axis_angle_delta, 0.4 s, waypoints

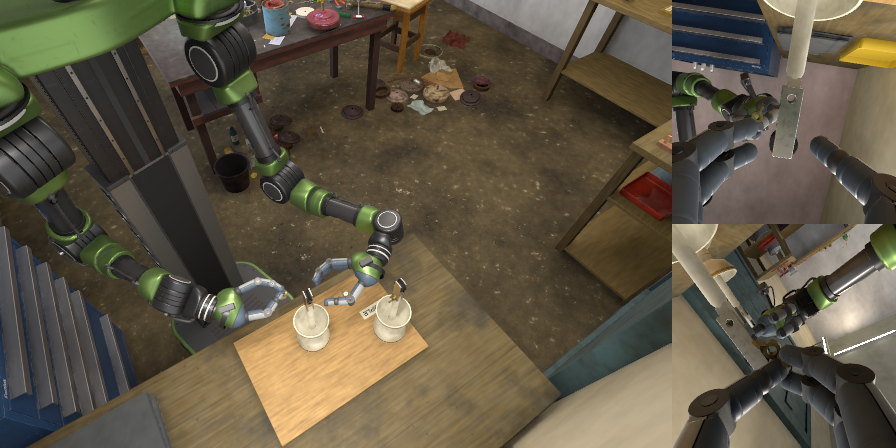R 447 -14 1075, 46 89 0, -80 42 43, 0, tips 0 -5 145, 12 5 146, -12 3 145. L 520 65 1058, -38 -92 -13, 93 -37 -7, 43, tips 0 31 145, 12 -30 146, -12 -29 146. Base. Camera 826 -237 1890, -40 45 -80, 76 65 -1

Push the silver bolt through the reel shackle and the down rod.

right position: 0.0 0.0 0.0; gripper: 0.0; thumb: 0.0 0.9 -0.4; index: 0.0 -1.3 -0.7; middle: 0.0 -0.5 -0.2
left position: -0.4 4.4 -6.0; rotation: 0.96 -0.17 0.24 31.9; gripper: 4.3; thumb: 0.0 0.0 0.0; index: 0.0 0.0 0.0; middle: 0.0 0.0 0.0
base: 0.0 0.0 0.0
